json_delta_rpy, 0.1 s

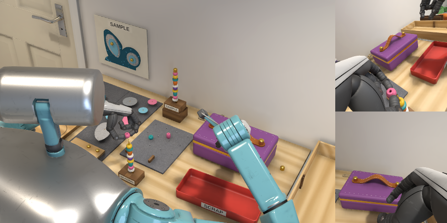R 513 -216 221, 17 47 -87, 94 -34 0, 13, tips 15 27 124, 16 67 126, 6 44 74. L 430 65 168, -17 -39 -91, -91 42 -1, 5, tips 18 -32 106, 18 -60 108, 6 -44 67. Base. Camera -341 -551 1026, 68 41 -61, 52 -85 0

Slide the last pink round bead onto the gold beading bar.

{"left": {"position": {"x": -0.6, "y": -1.5, "z": -0.9}, "grip": 0.03}}
